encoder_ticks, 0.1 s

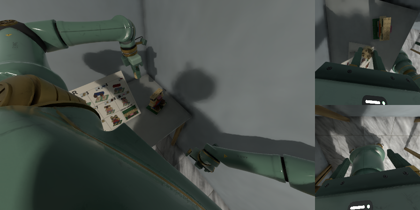R joints 78 8 -136 93 -133 53 -90, 321 -69 709, 0 0 -100, 0 -100 0, 110. L joints 113 85 -111 114 119 -98 44, 396 430 1026, 8 -2 -100, -26 -96 0, 30. Torso joints 364. Base. Head 40 54. Camera 113 47 1390, 44 37 -81, 64 -77 0
2932,2143,501,3108,539,2655,1026,110,3337,3010,790,3345,3402,933,2547,30,364,0,0,2048,2504,2668

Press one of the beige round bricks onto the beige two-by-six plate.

2932,2143,501,3106,540,2654,1025,110,3341,2962,742,3323,3381,997,2434,0,364,0,0,2048,2503,2668
